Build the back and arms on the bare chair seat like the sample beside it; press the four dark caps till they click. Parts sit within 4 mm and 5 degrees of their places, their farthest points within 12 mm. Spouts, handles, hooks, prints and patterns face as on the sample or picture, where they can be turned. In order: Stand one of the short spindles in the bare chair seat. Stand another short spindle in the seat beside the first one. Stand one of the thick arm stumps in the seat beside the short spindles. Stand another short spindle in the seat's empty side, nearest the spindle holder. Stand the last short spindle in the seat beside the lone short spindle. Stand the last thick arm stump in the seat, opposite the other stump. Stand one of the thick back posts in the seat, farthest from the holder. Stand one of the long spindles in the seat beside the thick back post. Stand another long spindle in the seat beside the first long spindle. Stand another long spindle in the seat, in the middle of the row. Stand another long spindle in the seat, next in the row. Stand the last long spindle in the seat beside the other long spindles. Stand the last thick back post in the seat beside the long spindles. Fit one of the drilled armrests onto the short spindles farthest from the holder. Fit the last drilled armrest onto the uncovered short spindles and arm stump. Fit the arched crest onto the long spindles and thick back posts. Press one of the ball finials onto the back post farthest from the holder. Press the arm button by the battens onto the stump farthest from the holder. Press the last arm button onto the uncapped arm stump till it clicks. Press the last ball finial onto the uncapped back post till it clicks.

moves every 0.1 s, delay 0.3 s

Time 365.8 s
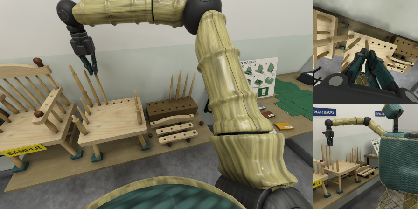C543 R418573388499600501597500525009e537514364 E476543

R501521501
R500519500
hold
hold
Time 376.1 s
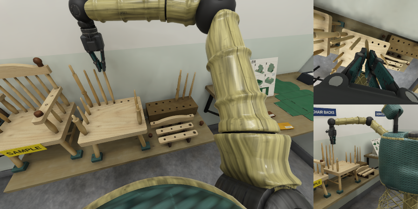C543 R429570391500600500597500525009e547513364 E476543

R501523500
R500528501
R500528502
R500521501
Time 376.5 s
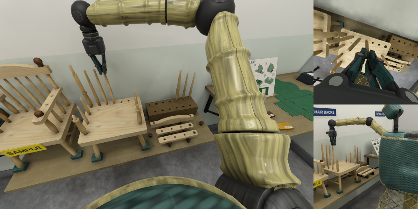C543 R429574391499600501597500525009e548515366 E476543

hold
R500518501
hold
R500516501
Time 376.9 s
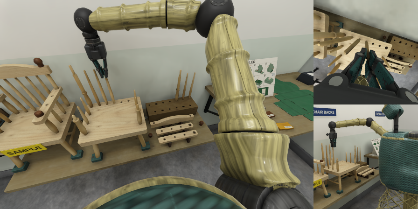C543 R429578391499600502597501524009e548516367 E476543

R500509501
R500502501498500499518
R500501501
hold
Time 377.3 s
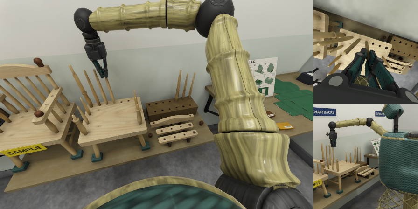C543 R429578391499600502597500525009e548516366 E476543

hold
R499497499
R499489500
R500478500
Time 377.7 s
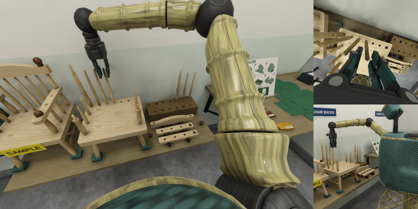C543 R430578391500600500597500524027e548516366 E476543

R502465500
R506458502
R518461507e512485491
R531468512
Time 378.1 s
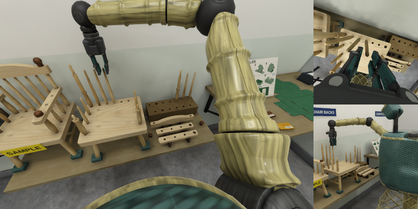C543 R430569391500600500597500524027e548513364 E476543

R542478516
R547487518
R548495519
R548500519
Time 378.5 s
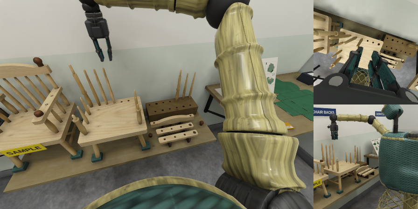C543 R442555396500600500597500525027e558508361 E476543

R548504519
R548507519
R548509519
R548510518
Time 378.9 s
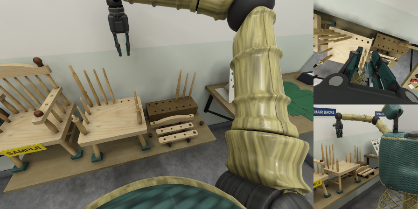C543 R464554404499600500597501525027e576512360 E476543

R547511517
R547512518
R547513518
R547514518
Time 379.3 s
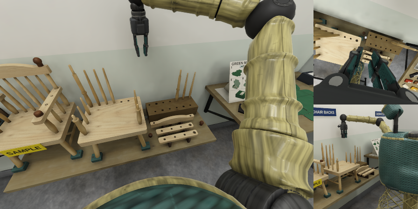C543 R485558413499600501597501525027e592518358 E476543

R546514518
R546515518
R546515518
R546516517
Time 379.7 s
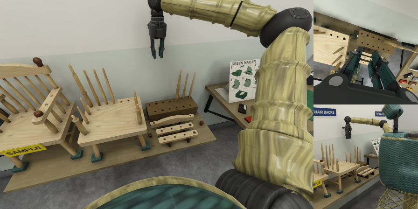C543 R506565421499600500597501525027e607525355 E476543

R545517517
R545518517
R545519517
R544521517500501499500
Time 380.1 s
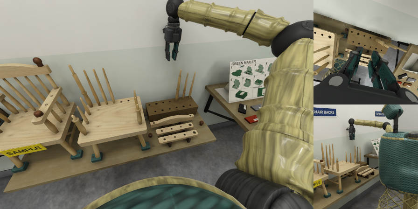C543 R527572429499600500597501524027e618532352 E476543

R542524516
R539527515
R533530513
R525533509
